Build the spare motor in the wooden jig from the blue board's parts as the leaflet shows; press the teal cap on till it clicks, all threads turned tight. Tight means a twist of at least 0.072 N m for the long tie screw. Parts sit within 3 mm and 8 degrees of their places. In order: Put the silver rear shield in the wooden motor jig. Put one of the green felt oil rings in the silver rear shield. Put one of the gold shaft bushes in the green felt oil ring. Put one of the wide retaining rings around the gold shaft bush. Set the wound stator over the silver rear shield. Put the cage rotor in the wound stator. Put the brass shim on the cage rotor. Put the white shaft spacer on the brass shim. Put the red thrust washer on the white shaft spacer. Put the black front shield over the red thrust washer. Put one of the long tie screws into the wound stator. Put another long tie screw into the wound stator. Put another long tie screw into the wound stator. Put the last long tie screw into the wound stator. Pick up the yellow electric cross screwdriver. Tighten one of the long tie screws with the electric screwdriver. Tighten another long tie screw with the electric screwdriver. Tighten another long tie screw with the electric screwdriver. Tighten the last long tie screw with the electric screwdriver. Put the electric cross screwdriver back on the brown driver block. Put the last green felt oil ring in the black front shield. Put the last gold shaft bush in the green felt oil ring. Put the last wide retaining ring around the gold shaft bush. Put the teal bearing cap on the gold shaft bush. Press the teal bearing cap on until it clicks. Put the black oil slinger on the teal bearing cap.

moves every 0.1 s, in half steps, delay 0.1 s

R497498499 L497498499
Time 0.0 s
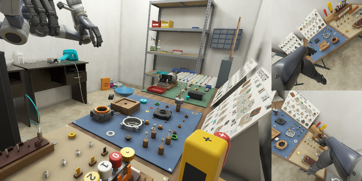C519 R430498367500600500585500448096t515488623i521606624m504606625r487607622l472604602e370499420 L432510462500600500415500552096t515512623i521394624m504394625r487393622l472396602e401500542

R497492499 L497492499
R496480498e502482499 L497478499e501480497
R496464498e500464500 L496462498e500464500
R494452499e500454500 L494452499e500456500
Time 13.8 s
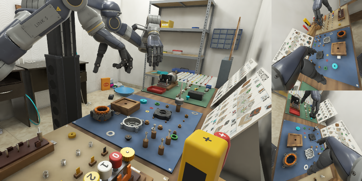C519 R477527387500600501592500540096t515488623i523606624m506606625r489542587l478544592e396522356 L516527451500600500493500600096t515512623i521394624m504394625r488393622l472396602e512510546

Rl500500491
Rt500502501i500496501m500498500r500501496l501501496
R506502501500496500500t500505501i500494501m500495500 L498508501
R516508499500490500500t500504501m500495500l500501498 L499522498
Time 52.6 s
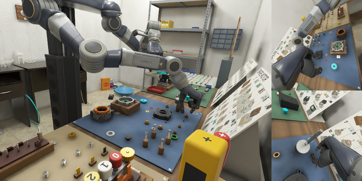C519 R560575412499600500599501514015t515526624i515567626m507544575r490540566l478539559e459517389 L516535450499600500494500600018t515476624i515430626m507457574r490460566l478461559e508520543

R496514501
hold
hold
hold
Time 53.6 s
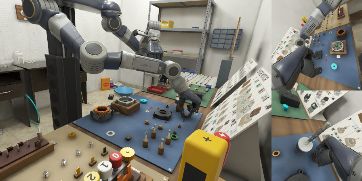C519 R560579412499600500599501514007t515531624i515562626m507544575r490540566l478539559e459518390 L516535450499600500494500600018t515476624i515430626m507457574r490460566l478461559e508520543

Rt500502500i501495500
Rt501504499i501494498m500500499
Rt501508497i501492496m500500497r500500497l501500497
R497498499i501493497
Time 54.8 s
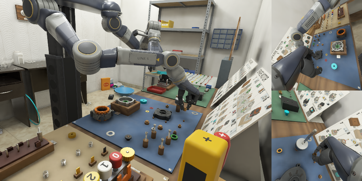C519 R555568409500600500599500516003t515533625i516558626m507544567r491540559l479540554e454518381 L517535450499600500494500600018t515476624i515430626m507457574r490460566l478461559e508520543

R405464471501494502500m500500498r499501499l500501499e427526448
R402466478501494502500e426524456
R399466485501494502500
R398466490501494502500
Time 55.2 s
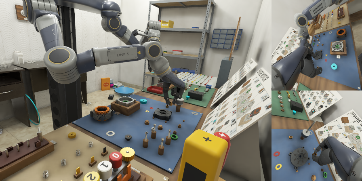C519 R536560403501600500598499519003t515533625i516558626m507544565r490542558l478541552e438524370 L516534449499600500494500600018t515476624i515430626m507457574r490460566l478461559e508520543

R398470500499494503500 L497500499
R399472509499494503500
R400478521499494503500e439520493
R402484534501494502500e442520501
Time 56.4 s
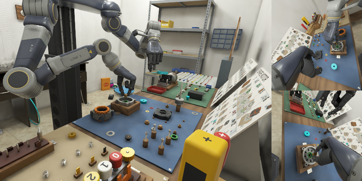C519 R488563422500600500595500531003t515533625i516558626m507544564r490542558l478541552e403543376 L516535449499600500494500600018t515476624i515430626m507457574r490460566l478461559e508520543

R497512502
hold
hold
hold
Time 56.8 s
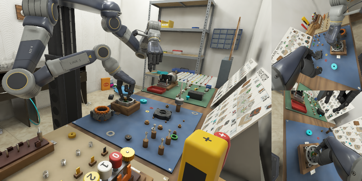C519 R488567423500600500595500531003t515533625i516558626m507544564r490542558l478541552e401544378 L516535449499600500494500600018t515476624i515430626m507457574r490460566l478461559e508520543

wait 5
R502502499
R504504499
R503504501
R498504501
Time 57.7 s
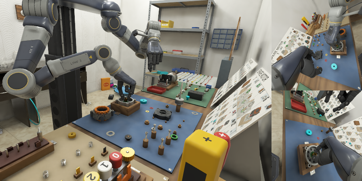C519 R489567423500600500595500531003t515533625i516558626m507544564r490542558l478541552e401544378 L516535449500600500494500600018t515476624i515430626m507457574r490460566l478461559e508520543

R498504501
R498504501
hold
R499502498
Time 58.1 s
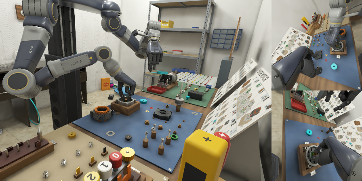C519 R489568423500600500595500531003t515533625i516558626m507544564r490542558l478541552e401544378 L516535449500600500494500600018t515476624i515430626m507457574r490460566l478461559e508520543

hold
R498500501
R497500502e501496494
hold
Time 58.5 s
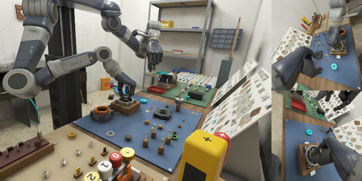C519 R489568423500600500595500531003t515533625i516558626m507544564r490542558l478541552e401544378 L516535449500600500494500600018t515476624i515430626m507457574r490460566l478461559e508520543

R496500501
R496500498
hold
R499500498
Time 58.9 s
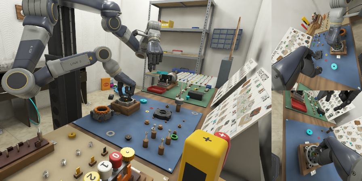C519 R489569423500600500595500531003t515533625i516558626m507544564r490542558l478541552e400543378 L516535449499600500494500600018t515476624i515430626m507457574r490460566l478461559e508520543

hold
R498500501
hold
hold
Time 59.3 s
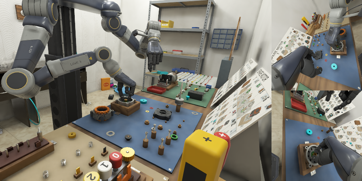C519 R489569423500600500595500531003t515533625i516558626m507544564r490542558l478541552e400543378 L516535449499600500494500600018t515476624i515430626m507457574r490460566l478461559e508520543

hold
Rt501504499i501495498 L509492496t500506500i500495500
Rt500501500i500499500 L524484488
R497498499t500499500i500502500 L542484480500498500500t500504500
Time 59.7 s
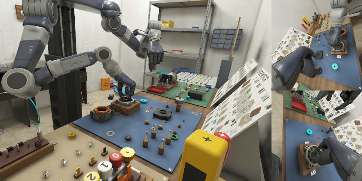C519 R489569423500600500595500531004t515533625i516558626m507544564r490542558l478541552e400543378 L518534449500600500494500600022t515479624i515427626m507457574r490460566l478461559e508520542

R496498498t500497500i500503500 L558490472500496500500
Rt500496500i500504500 L574496466500494500500
R496500501t500495500i499507500m500500502r500500502l500500502 L585502461499494498500e533474463
Rt500498499i499505499r500499504l500499504 L588508458499494498500
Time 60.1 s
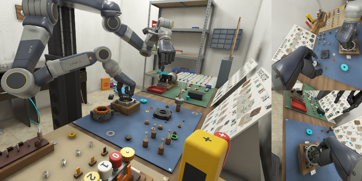C519 R488569423500600500595500531009t515529625i516562626m507544564r490542558l478541552e400543378 L532532442499600500491500600025t515481624i515425626m507457574r490460566l478461559e514515536

R498496501t500500499i500502499m500499507 L588516458499494498500
R498484501t500501500r500500504l501498503 L586526460499494498500
R496470498500498500500i500499500m499501504r500501503l501499503 L585536461501494497500
R494456487t500501500m499500502r500500502 L581546463501494497500e516492453
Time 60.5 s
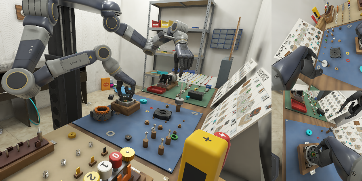C519 R488566423500600500595500531011t515528624i515566626m507543571r490541563l478539557e401543377 L552537433499600500487500599025t515481624i515425626m507457574r490460566l478461559e520512526

R489446474500496500500m500500502r500500502l500500502 L574556466499492498500e511496453
R481442452500496500500m500500502 L564568470499492498500e504506453
R478442433500496500500m500500502r500499501 L555580474499494498500e499514452
R475448422500494500500r500499501 L541586481499494498500e493522459
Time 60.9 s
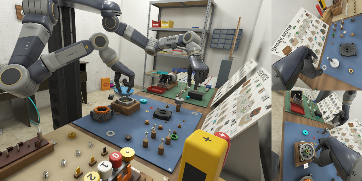C519 R486555415500600500594500534010t515529624i515565626m506544573r490541565l478539559e402540372 L568550426499600500482500598025t515481624i515425626m507457574r490460566l478461559e523511516

R472454417500494500500 L528586488501494497500e490524465
R472464417500496500500 L517576493501496497500e489522474
R474470421500496500500 L508564497499496498500e489520481
R478480433501496502500 L502544499
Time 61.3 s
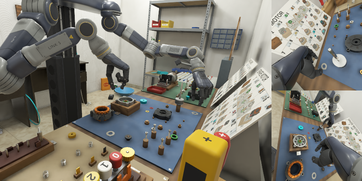C519 R480546397501600500593499537010t515529624i515565626m506543574r490540566l478539559e394534366 L574567423499600500478500598025t515481624i515425626m507457574r490460566l478461559e521515508

R481490445501496502500 L498528501
R488500462 L498512501
R492504479498498501500
R495504493
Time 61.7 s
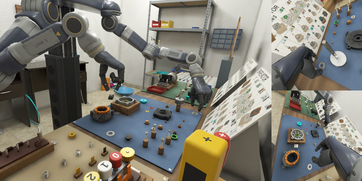C519 R477544386500600501592500539010t515529624i515565626m506543574r490540566l478539559e388531364 L574573423500600500478500597025t515481624i515425626m507457574r490460566l478461559e520518507

hold
hold
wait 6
R499498503 L499498503
hold
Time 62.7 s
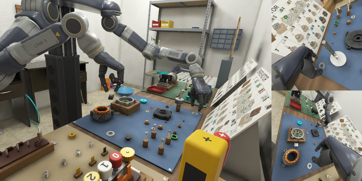C519 R477545385500600500592500540010t515529624i515565626m506543574r490540566l478539559e388531364 L574573423500600500478500597025t515481624i515425626m507457574r490460566l478461559e520518507

L499498503
hold
hold
L498512504
L498526504
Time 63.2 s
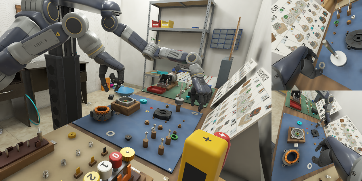C519 R477544386500600500592500540010t515529624i515565626m506543574r490540566l478539559e388531364 L575573423500600500478500597025t515481624i515425626m507457574r490460566l478461559e520518507

L497530502
L498524501
L498512501
hold
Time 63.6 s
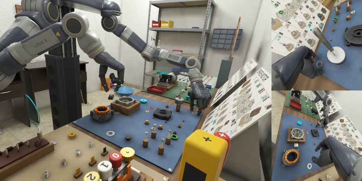C519 R477545386500600500592500540010t515529624i515565626m506543574r490540566l478539559e388531364 L575579423500600500478500597025t515481624i515425626m507457574r490460566l478461559e519520505

hold
Lt500494500i500506500
L498500501
Li500506500
Lt500496500i500507499
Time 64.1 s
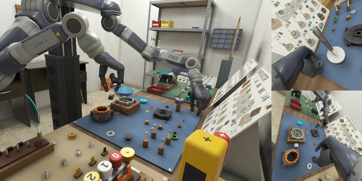C519 R477544386500600500592500540010t515529624i515565626m506543574r490540566l478539559e388531364 L575579423500600500478500597018t515476624i515429626m507457574r490460566l478461559e518520505

Lt500497500i500507499
Lt500497500i500506500
Lt499496500i500504500
Lt500496500i501505500
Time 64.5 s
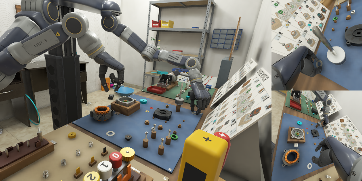C519 R477545386500600500592500540010t515529624i515565626m506543574r490540566l478539559e388531364 L575579423500600500478500597012t515473624i515436626m507457574r490460566l478461559e518520505

Lt500496500i501506500
Lt500496500i501506500
Lt500496500i501506500
Lt500496500i501506500
